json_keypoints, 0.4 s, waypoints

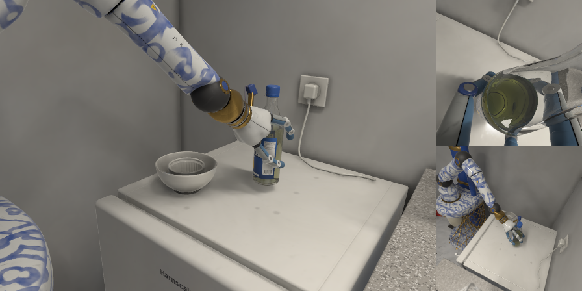R 206 699 966, 17 80 -57, 98 -19 1, 66, tips 0 -36 153, 29 20 151, -40 31 152. Camera 554 37 1226, -59 73 -34, 78 63 3
{"arm": {"points": [186.0, 602.4, 1035.1, 163.8, 706.9, 965.6, 247.8, 690.3, 966.5], "thumb": [0.0, -35.8, 153.5], "index": [29.5, 20.2, 150.7], "middle": [-40.4, 30.8, 152.4]}}

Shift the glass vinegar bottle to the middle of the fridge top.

{"arm": {"points": [184.1, 601.4, 1026.4, 169.2, 704.2, 956.9, 238.1, 690.5, 957.5], "thumb": [0.0, -9.2, 147.0], "index": [26.4, 12.9, 150.4], "middle": [-28.3, 13.1, 151.4]}}
